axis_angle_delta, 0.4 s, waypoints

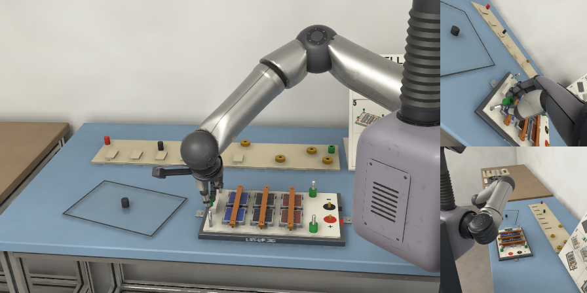R 462 76 86, 2 -3 -100, 64 -76 4, 11, tips 12 27 104, 20 51 105, 5 51 106, -9 36 47. Base. Camera -297 663 694, 69 -57 -45, -65 -75 -5

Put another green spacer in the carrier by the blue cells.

position: -0.2 0.1 -1.2; rotation: -0.80 -0.60 0.00 0.7; gripper: 0.0; thumb: 0.0 0.9 -0.3; index: -0.1 -0.5 -0.2; middle: 0.0 -0.4 -0.2; ring: 0.0 0.0 0.0
base: 0.0 0.0 0.0
